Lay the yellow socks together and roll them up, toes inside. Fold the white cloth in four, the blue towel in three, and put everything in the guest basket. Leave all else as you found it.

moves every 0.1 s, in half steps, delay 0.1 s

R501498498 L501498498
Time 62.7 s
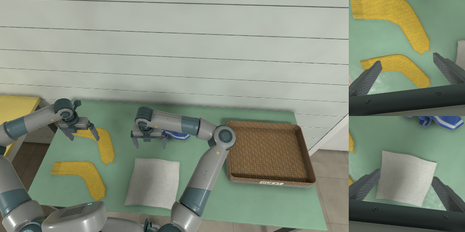C554 R466752380500600500600500497128e547701361 L377755395500600500600500497128e304698352

R501494498 L501494498
R501486498e499490502 L501486498e503490503
R501474498e499478502 L501472498e503476503
R501458496e499462502 L501458496e503460503
R501446496e499452502 L501446496e503450503
R501434496e498442499 L501434496e503442503
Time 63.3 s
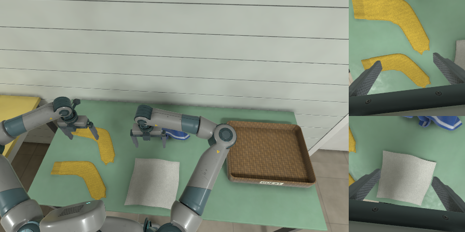C554 R466749381500600500600500497128e547698361 L377751395500600500600500497128e304695352

R501430498e497440501 L501430498e505440504
R501434498e497442501 L501434498e505442504
R501438498e497444501 L501436498e503444503
R501444498e499448502 L501444498e503446503
R501442498e499446502 L501440498e503444503
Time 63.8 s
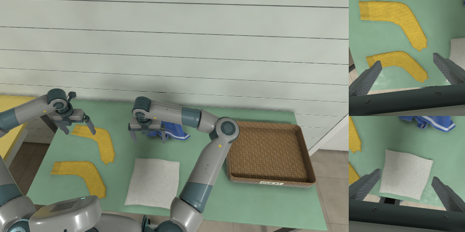C554 R466735380500600500600500497128e547685361 L377738395500600500600500497128e304682352

R501442498e499446502 L501442498e503444503
R501438498e499444502 L501438496e503444503
R501442496e499444502 L501442496e503444503
R501442496e500444500 L501442496e503444503
R501444496e500446500 L501442498e503446503
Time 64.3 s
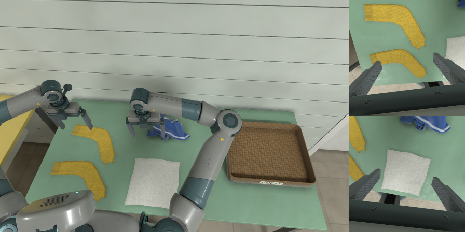C554 R466723380500600500600500497128e547673361 L377726395500600500600500497128e304670352

R501444498e499450502 L501444498e503448503
R501442498e499448502 L501442498e503448503
R501446498e499450502 L501446498e503448503
R501452498e499452502 L501452496e503450503
R501466496e499464502 L501464496e503460503
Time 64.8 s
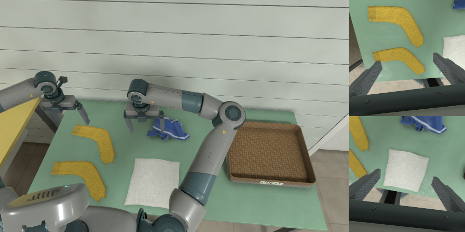C554 R466712380500600500600500497128e547661361 L377714395500600500600500497128e304658352

R501480496
hold
hold
hold
R501496498
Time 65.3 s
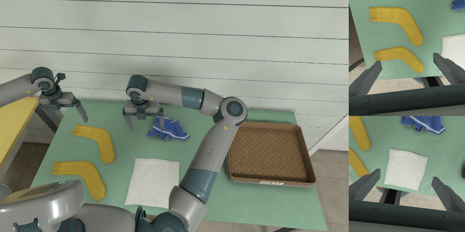C554 R466708380500600500600500497128e547656361 L377710395500600500600500497128e304653352

hold
hold
B500503499
B498512498
B497525495
L492498497 B495539492
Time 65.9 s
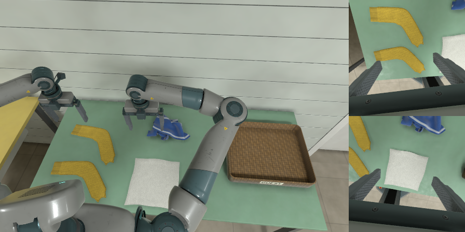C554 R466708380500600500600500497128e546656361 L376710395500600500600500497128e303653352

B494550489
B492558488
B492563487
B492563487
B493560487
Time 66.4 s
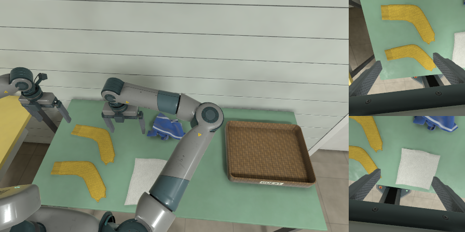C554 R443707376500600500600500493128e523656354 L354710394500600500600500493128e280653354

B493553489
B494543491
B496530494
B498516497
hold
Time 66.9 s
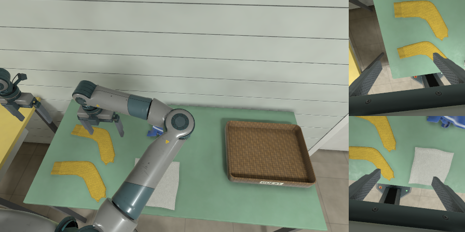C554 R422707374501600500599499489128e502656348 L333710395501600500599499489128e259653358

hold
hold
hold
hold
hold
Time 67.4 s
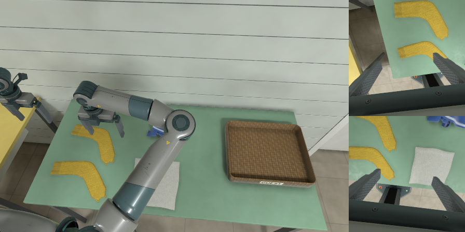C554 R423708374500600500599500489128e501656348 L334710395500600500599500489128e258653358

hold
hold
hold
R501500496
R496502494499500502500
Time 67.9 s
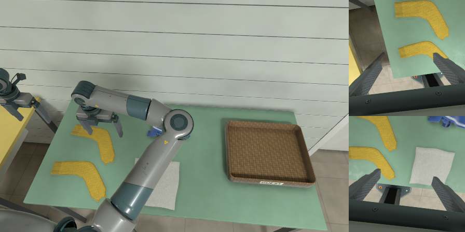C554 R422707374500600500599500489128e501656348 L333710395500600500599500489128e258653358

R489506490496502505500
R482512485491504507500e501512503
R473518480487506512500e499514504
R466524475484510516500e499516504
R456528470481512519500e499516504
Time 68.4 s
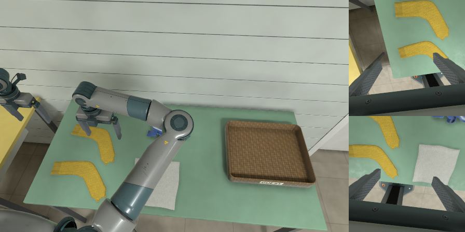C554 R419709372497600496599503487128e501658348 L333710395500600500599500489128e258653358

R449532465475516523500e501520503
R438534459472518526500e501528504
R431532456467522529500e501530504
R425530454464526530500e501534504
R418526456459532532500e503540503
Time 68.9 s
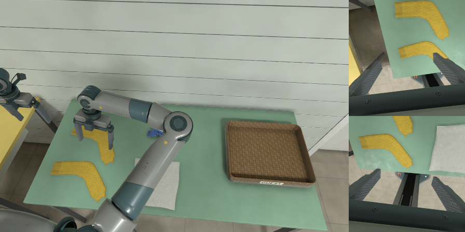C554 R408716365479596480595515474128e501662349 L333710395500600500599500489128e258653358

R413522459456538533500e503546503
R408516466452544534500e504542501
R406512473448550535500e504546501
R405508486444554533500e504550501
R408506502440560532500e502552501
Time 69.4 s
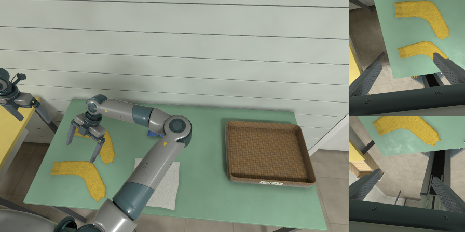C554 R389721357450578461579522443128e501669350 L333710395500600500599500489128e258653358

R412510522437566529500e503554499
R419516544434572525500e503558497
R427522563431578522500e504560495
R440536581428582519500e502562494
R455548599427586515500e503560492
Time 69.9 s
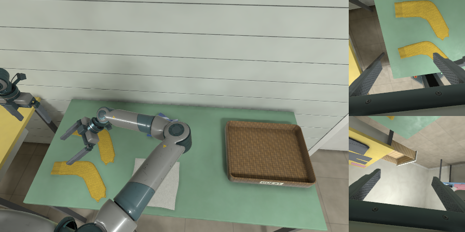C554 R371724363419547464540499408128e501679350 L333710395500600500599500489128e258653358

R470562615428588511500e498556495
R484572628427590508500e495552496
R499582635428592504500e492544499
R511586637431592503500e487542502
R524586636434592500500
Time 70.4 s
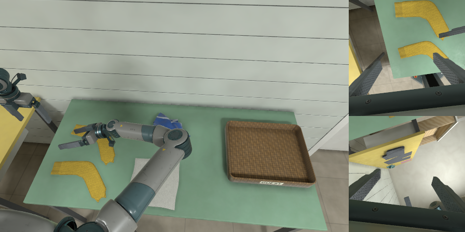C554 R364737386404529502483450415128e501690349 L333710395500600500599500489128e258653358

R533582628435590498500
R541578618437588497500e471514515
R544572604438584495500e466514518
R546570586439580493500
R548568563440574489500e458504523
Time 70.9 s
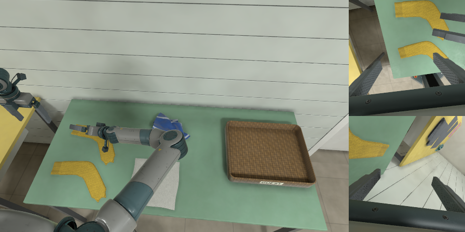C554 R370754413420541543444422471128e496694351 L333710395500600500599500489128e258653358

R548566538443570488500
R548564515443564486500e458496523
R547560493445560483500e458492523
R545558474445554481500e458488523
R543554456448548479500e459490521
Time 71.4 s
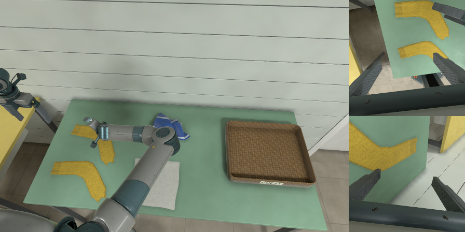C554 R380768422449568553440428535128e488695355 L333710395500600500599500489128e258653358

R541548443450542480500e462492518
R538540433450538478500e462496516
R535532425453534477500
R530524421455528478500
R528516421459524479500
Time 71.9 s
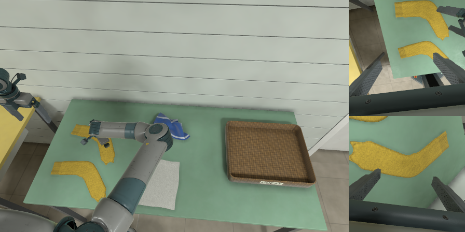C554 R388779411475590535449457574128e481693359 L333710395500600500599500489128e258653358

R525508424462520480500
R523504428466518482500e476502508
R521498435472514484500
R516496442476510485500
R515494450479508486500
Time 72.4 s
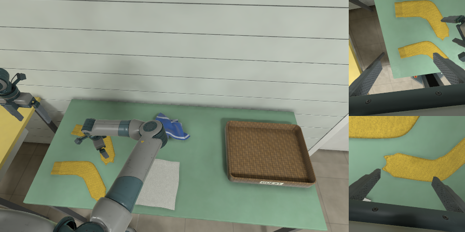C554 R393781396492599512458486590128e476692361 L333710395500600500599500489128e258653358

R512494460482506490500
R511494470487504493500
R507496481493502495500
hold
hold
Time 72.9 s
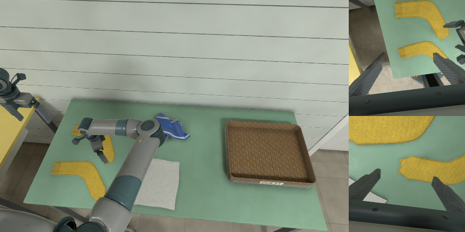C554 R395780388499600501461499592128e474691362 L333710395500600500599500489128e258653358

hold
R501498498
hold
R501496496
hold
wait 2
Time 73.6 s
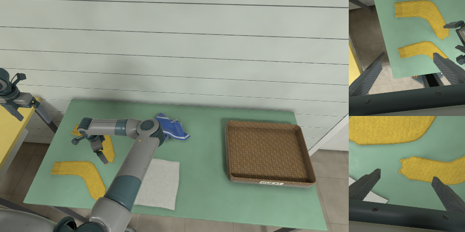C554 R395780387500600500461500592128e474691362 L333710395500600500599500489128e258653358

hold
L503498497
L509502493497498497500
L517504489494494494500
L527508484491490488500
L537510479487486483500
L545512474484482479500e501518504
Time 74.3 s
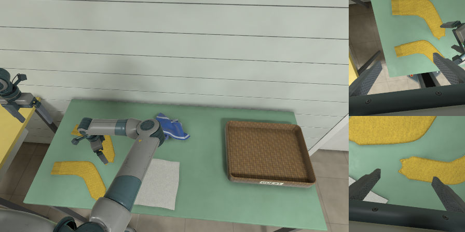C554 R395780387500600500461500592128e474691362 L336711394505600496600495493128e258654358

L555514471477476475500e501520504
L564510468474472472500e501520504
L574508465469466468500e504528508
L583502463463462466500e500532506
L589494465456456463500e500536506
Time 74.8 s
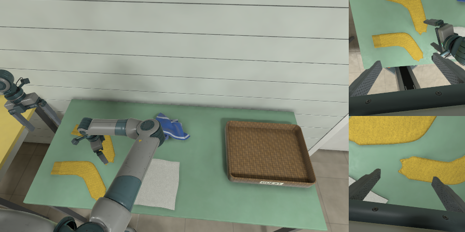C554 R395780387500600500461500592128e474691362 L348713388526595482596477515128e257658359

L594484469450450461500e500540506
L598474475444446461500e500546506
L600464487438440459500e497546503
L597454500431436461500e499548504
L593444520423430460500e496554501
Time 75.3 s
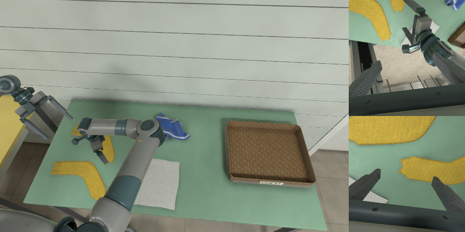C554 R395780387500600500461500592128e474691362 L368710383560572465574468559128e257665360

L585438541414428461500e498556499
L575436565408424461500e496560499
L559438591399422462500e495560496
L542446616392420462500e494562494
L520462641386420462500e493560491
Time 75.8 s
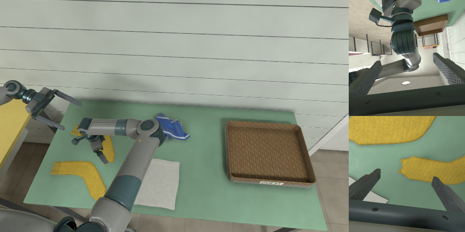C554 R395780387500600500461500592128e474691362 L384697394591530473526508596128e256676359

L498484661380420462500
L474510675375420462500
L450540684372420461500
L428570685368420460500
L410600678366420459500
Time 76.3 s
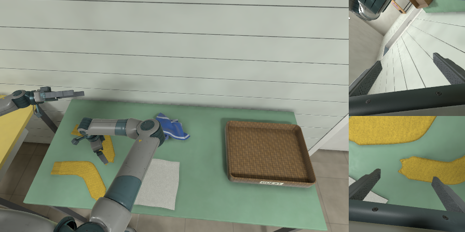C554 R395780387500600500461500592128e474691362 L381698429598500519490582556128e254688357

L399624661368420460500
L395638637371420463500
L400638605380424468500
L409628572390428474500
L423610545401434480500e509482512
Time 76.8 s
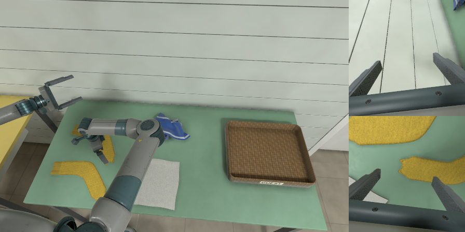C554 R395780387500600500461500592128e474691362 L360724460575517564510593464128e253696355

L435594522412438486500e512474515
L446578504420444491500e518468521
L450566491429446498500e521458524
L452558485434446502500e528458529
L451556483437446505500e537458534
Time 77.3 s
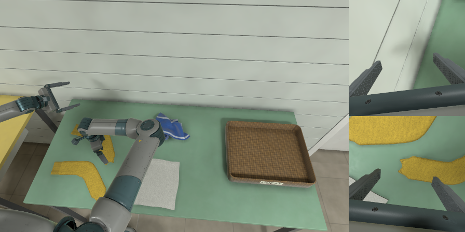C554 R395780387500600500461500592128e474691362 L347743464548553570542556428128e255691357

L447558481439446506500e542466536
L445566481440444507500
L448572479442444507500
L456580476442442507500
L463578472445446506500
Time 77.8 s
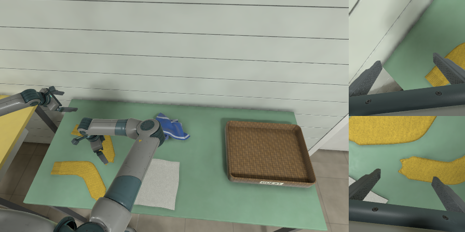C554 R395780387500600500461500592128e474691362 L335757460520582553569526433128e262685363

L474574465450448504500
L482566462454454503500e567534532
L491558459459460502500
L496552456461466503500
L500542458465470503500
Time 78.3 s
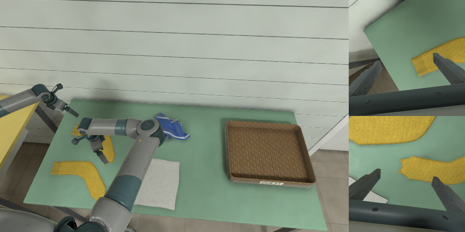C554 R395780387500600500461500592128e474691362 L330772454504597526589508455128e275689370

L504536459470472502500
L507526462474476501500
L506520466478480501500
L506516470482484502500
L504512476487488502500
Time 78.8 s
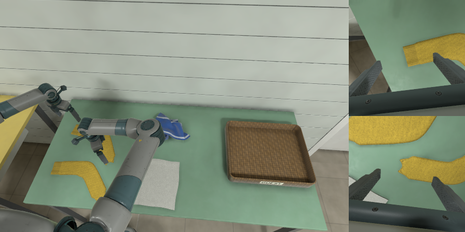C554 R395780387500600500461500592128e474691362 L331779446501600506596501471128e283693373

L506508483491492501500
hold
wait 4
L501496496
L499494496
hold
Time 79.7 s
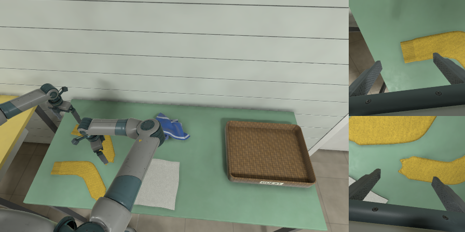C554 R395780387500600500461500592128e474691362 L332781444500600500597500475128e286694374

hold
L501496496
hold
hold
R501518496500500500460 L501518496500500500460
R501540496500502500460 L503540497498500499460
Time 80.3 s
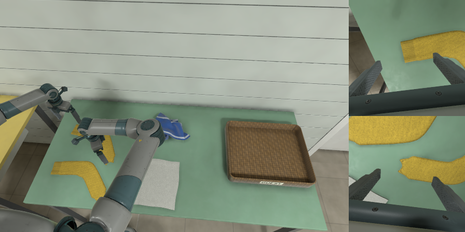C554 R395780387500600500461500592127e474691362 L331780443500600500597500475128e285694373

R501574496500502500460 L503574497498500499460
R501596498500502500460 L503594499500500500460
R503598499500500500464 L501598496500500500460
R503586497 L501586496502500501487
R501568496 L501568496
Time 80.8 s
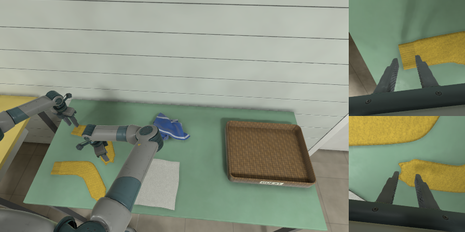C554 R395797387500600500462501592040e471700361 L332797443500600499597499475040e290702373

R501554496 L501554496
R501540498 L501540496
R501528498 L501526498
R501516498 L501514496
hold
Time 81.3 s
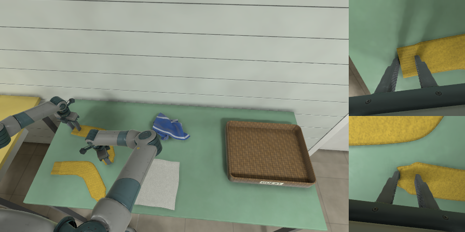C554 R395806387500600500462500592040e470708359 L332806443500600500597500475040e294709372

hold
hold
R501510498498500499490 L503506497499500502490
R499510502498500499490 L506506496499500502490
R499510504498500499490 L508506494499500502490
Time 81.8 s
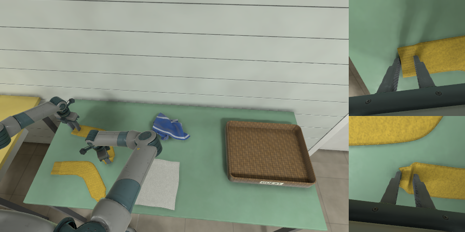C554 R395806388500600501462499592030e470708359 L332806443501600500597499475030e295710372

R498508506498500499490 L508506494499500502490
R498506506498500499490 L510504495500500500490
R497500509498500499490 L513498494500500500490
R497476509498500499495e493482508 L513474494500500500493
R495450513e496466511 L515448493e492468510
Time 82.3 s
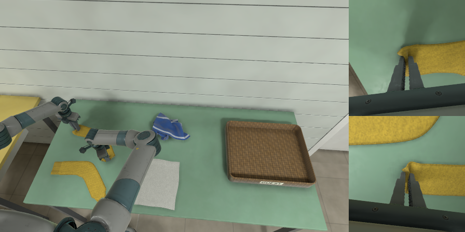C554 R394806389500600500462500592003e468708360 L334806443501600500597499475005e295710372

R496430511e500456513 L513428494499500502495
R495430507e503460510 L512428491
R499452504 L509450493500500500500
R500476500 L504474495
hold
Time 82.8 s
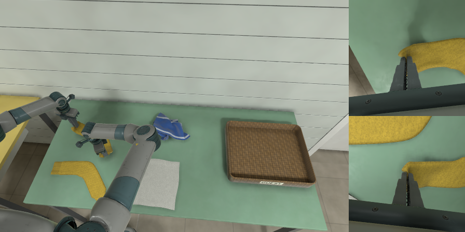C554 R393795392500600500462500592003e469701362 L336795442500600500597500475003e292702374

hold
hold
hold
R494478481 L494478481
R489460464 L486458461
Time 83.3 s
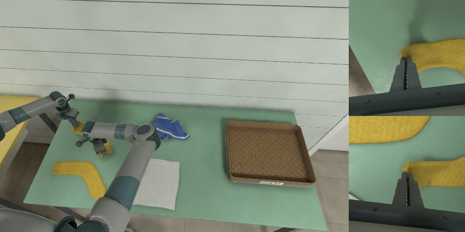C554 R393795392500600500462500592003e469700362 L337795442500600500597500475003e291702374

R491448435500496500500 L478446424500494500500
R500452411500490500500 L475450390500490500500
R516466393500484500500 L479466361498484499500e395482455
R530482385498478499500 L485482344498480499500e403490451
R539494384498476499500 L487494338496478499500e410496447
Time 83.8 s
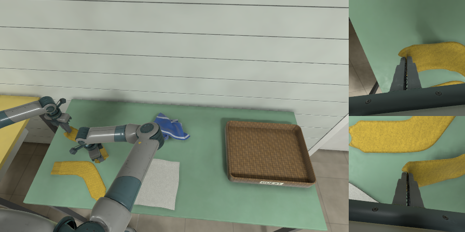C554 R393786376500600501456499590003e473696361 L332786423500600501598500481003e274697368

R538504386499478502500 L487504338496478499500e419504446
R523516393503482503500 L481516355496482494500
R504532399506488506500 L476532375496486488500
R483548409512492508500 L469546396495492483500
R472556418516496510500e486568486 L464558411497496480500
